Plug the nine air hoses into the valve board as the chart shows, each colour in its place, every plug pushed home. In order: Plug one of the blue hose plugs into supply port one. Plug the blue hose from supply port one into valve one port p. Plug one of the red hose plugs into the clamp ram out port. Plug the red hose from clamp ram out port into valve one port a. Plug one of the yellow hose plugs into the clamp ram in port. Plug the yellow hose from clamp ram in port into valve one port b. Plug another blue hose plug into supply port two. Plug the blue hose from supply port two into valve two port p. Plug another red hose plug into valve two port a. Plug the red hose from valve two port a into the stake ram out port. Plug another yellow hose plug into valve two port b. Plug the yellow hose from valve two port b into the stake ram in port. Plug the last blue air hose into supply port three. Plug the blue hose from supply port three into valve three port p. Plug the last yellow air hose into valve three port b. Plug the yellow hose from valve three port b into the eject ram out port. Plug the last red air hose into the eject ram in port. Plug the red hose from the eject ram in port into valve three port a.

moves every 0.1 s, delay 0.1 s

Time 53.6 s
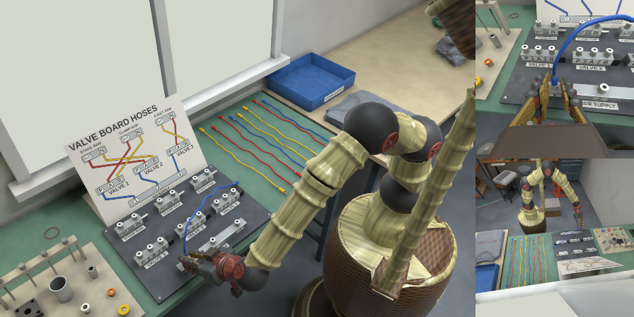C544 R463749402439560551564499577022e567632406

R520478487500499499500
R522472490501496493500
R518470499503493487500
R512471509505491483500
R509473515505490482500
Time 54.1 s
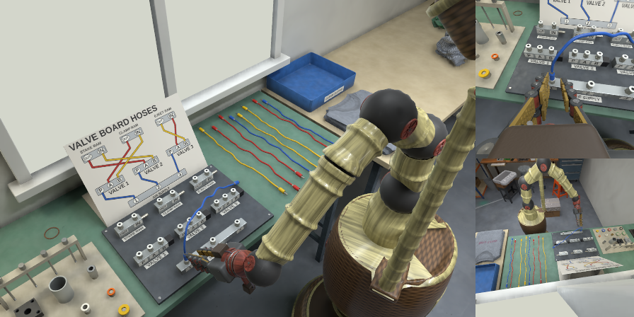C544 R471739398442565549559492580022e576625409

R507476519504490482500
R506476521504490483500
R505477523504489483500
R504479524503489484500
R504481525502489484500
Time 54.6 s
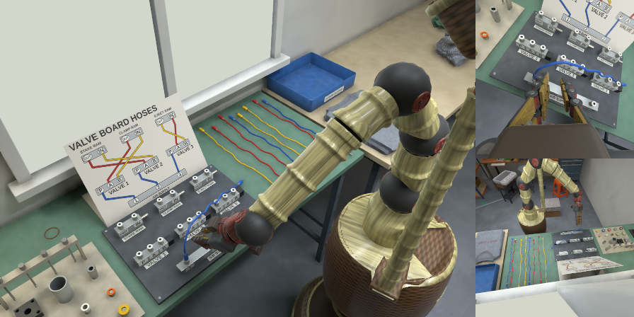C544 R474727407455577545537471588022e582616419

R505483526502488484500
R505484528502488484500
R505486529502487484500
R504488529501487485500
R505490529501487485500
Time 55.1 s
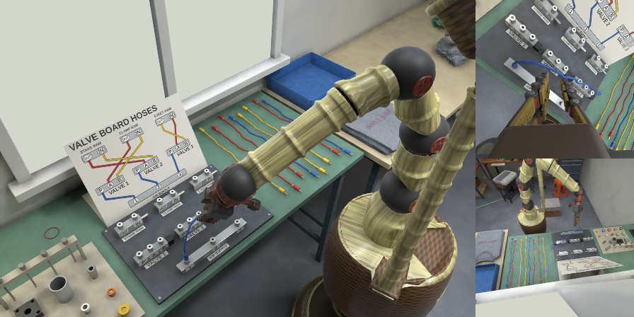C544 R476720421469587538507462592022e585612427

R505492529500487485500
R504493529499487485500
R504495530499486486500
R505497531499486486500
R505497530498486486500
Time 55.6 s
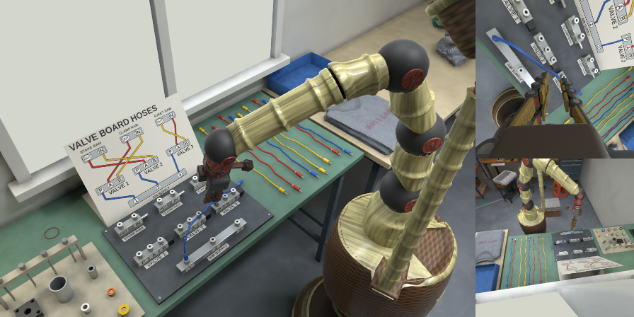C544 R477716436485594531474466590022e583611432

R504499530498486486500
R504501530497485486500
R504503529497485487500
R505505529496486487500
R505506529495486487500
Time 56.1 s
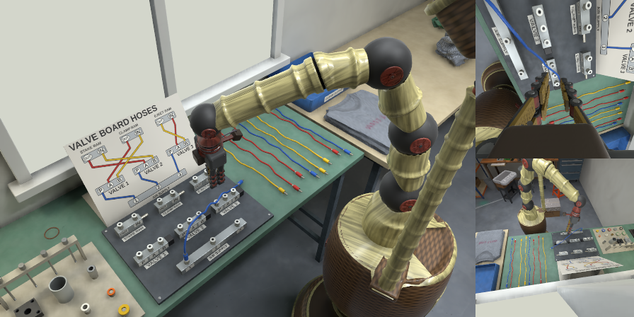C544 R479717452502597524445481581022e577613437

R504507529495485488500
R503508528495485488500
R504510527494486488500
R504512527493486488500
R504514526493485489500
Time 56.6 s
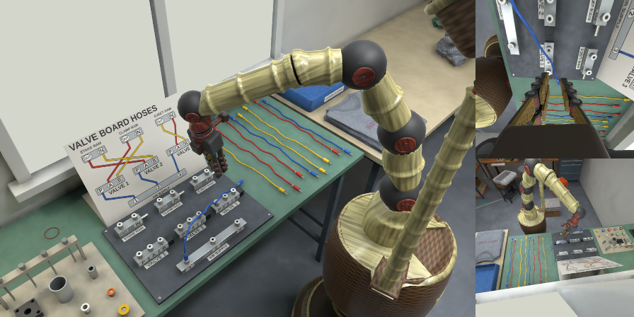C544 R480722466518597517424504564022e566618444

R504515524492485489500
R505517523492486489500
R505519522492486489500
R506521519491486490500
R507522517490486490500
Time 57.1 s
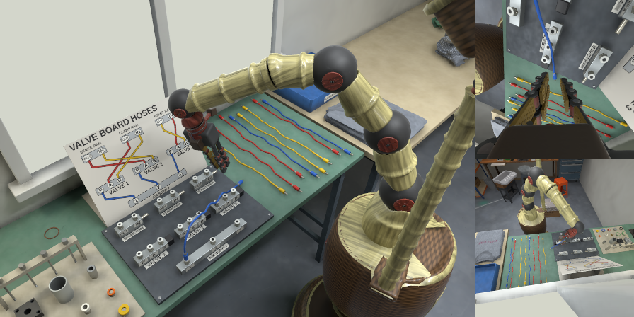C544 R482731479535593509413528540022e553626452

R507523514490487490500
R507525512490487490500
R509527508490489492500
R510526505492491494500
R508516503495495497500
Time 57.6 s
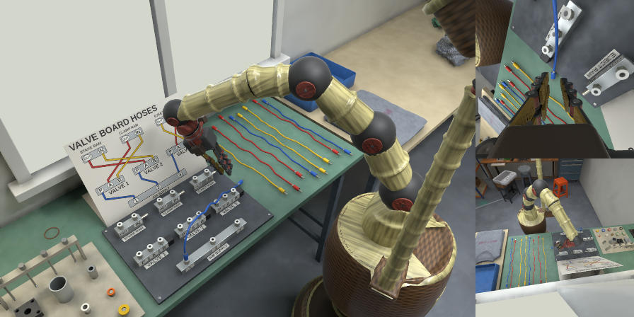C544 R485744486549587502414549512022e542637459

R504504501499498499500
hold
hold
R498489499504503504500
R497479499509507509500
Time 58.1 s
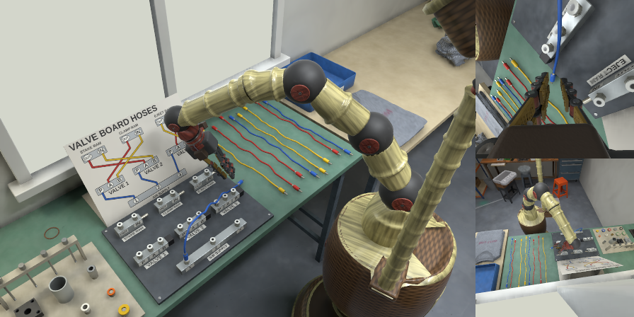C544 R486749486552585501415552506022e540639460

R506473497511509511500
R517478497511509511500
R521488498511508511500
R518498499510508512500
R514509501509509511500
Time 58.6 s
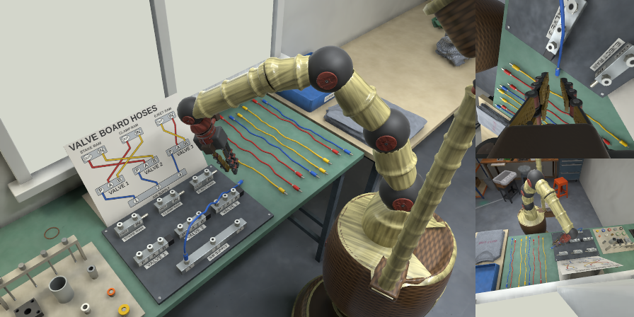C544 R491740485537592511409533526022e555626454

R510518502509509511500
R507523503508508510500
R506522502506506508500
R505513502
hold
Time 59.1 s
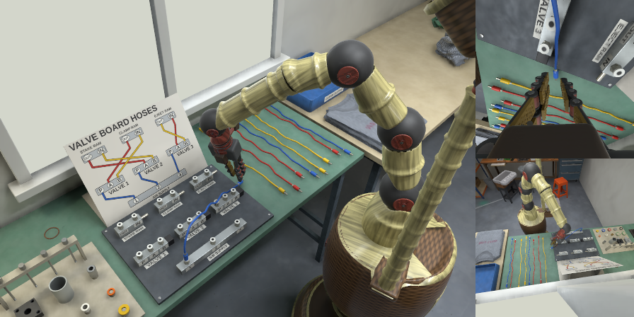C544 R495749486522595520410512543022e563622451

R501499501500500501500
hold
hold
R503507502
R505515505499500500500
